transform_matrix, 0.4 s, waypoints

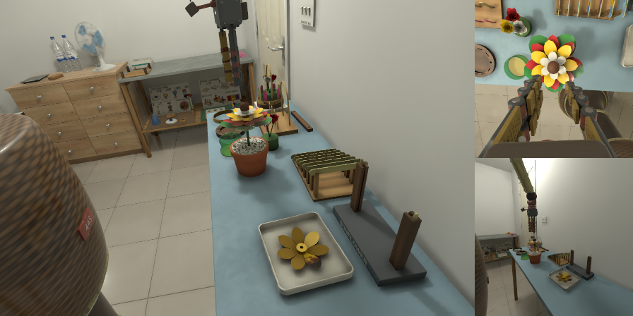R 563 295 308, 0 0 -100, 0 -100 0, 37. Camera 440 -386 489, 12 84 -54, 97 -22 -12
matrix: 1.000 0.001 0.002 0.563 0.001 -1.000 0.003 0.295 0.002 -0.003 -1.000 0.308; gripper: 0.037

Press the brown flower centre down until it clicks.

matrix: 1.000 0.001 -0.004 0.540 0.001 -1.000 0.001 0.295 -0.004 -0.001 -1.000 0.334; gripper: 0.050
